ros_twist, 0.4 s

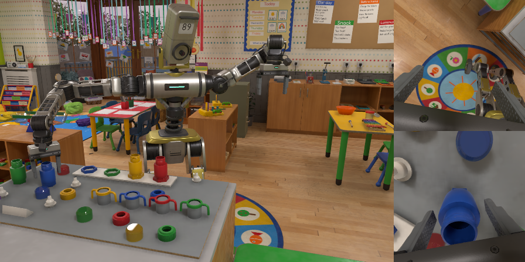R 315 -569 65, 0 0 -100, 42 -91 0, 78. L 337 386 370, 0 0 -100, 0 -100 0, 110. Base. Camera 1593 -222 571, -94 20 -27, 21 98 0

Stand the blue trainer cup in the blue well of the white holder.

right_twist: {linear: {x: 0.000, y: 0.000, z: -0.001}, angular: {x: 0.00, y: 0.00, z: 0.00}}
right_gripper: {position: 0.044}
left_twist: {linear: {x: 0.000, y: 0.000, z: 0.000}, angular: {x: 0.00, y: 0.00, z: 0.00}}
left_gripper: {position: 0.110}
cmd_vel: {linear: {x: 0.000, y: 0.000}, angular: {z: 0.000}}
